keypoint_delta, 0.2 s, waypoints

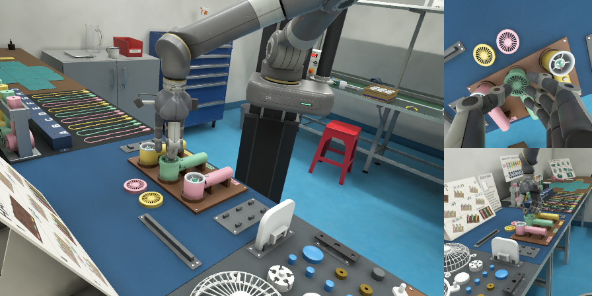R -97 400 815, 0 100 0, -25 0 97, 26, tips 0 -25 174, 30 24 177, 0 24 177, -30 24 177. Base. Camera 502, 5 42 91, 99 -12 0

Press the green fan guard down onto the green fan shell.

R500500500501500496499500504t500497502i500501501m500501501r500501501 B500500500
